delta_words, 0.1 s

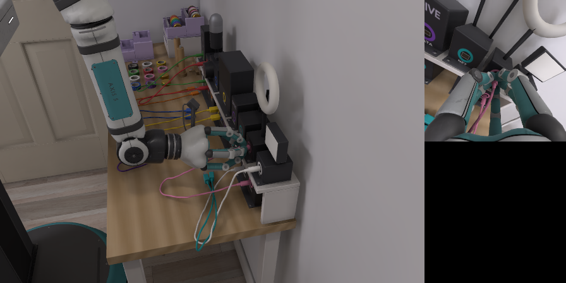R 55 534 687, 95 21 22, 15 30 -94, 6, tips 0 -10 145, 9 -3 144, 6 9 145, -7 11 145, -12 -4 145. Base. Camera 682, -1 60 80, 100 2 0

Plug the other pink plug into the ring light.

R right 0 tipaway 0 close 1t500499500i501500500m501500500r500500499l500499500 B501500500
